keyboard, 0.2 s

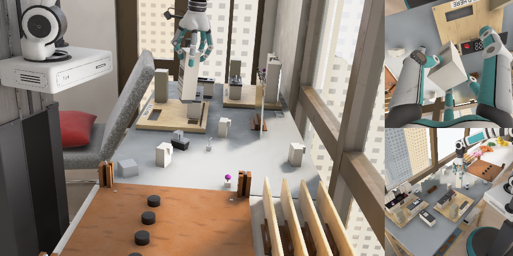R 7 256 1286, -8 99 7, 95 5 30, 51, tips 0 -34 146, 89 -29 145, 20 27 146, -19 27 146, -100 -32 140. Base. Camera 518, 1 37 93, 100 -4 0

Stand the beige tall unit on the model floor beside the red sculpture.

> d15 r5 w8 e11 j1 x15
